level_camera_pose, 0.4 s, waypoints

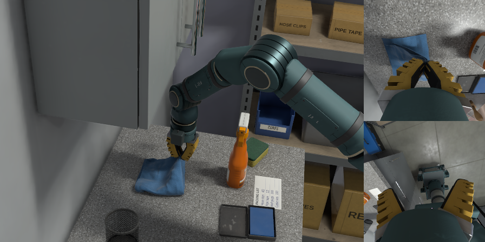R 714 810 1202, 0 100 0, 95 0 -31, 87. L 47 976 1194, 0 100 0, 94 0 -34, 1. Camera 1058, 3 59 81, 100 -5 0
R679702551500600500595500469087 L512744548500600500594500466001

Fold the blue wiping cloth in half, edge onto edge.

L512747550500600500596500471000
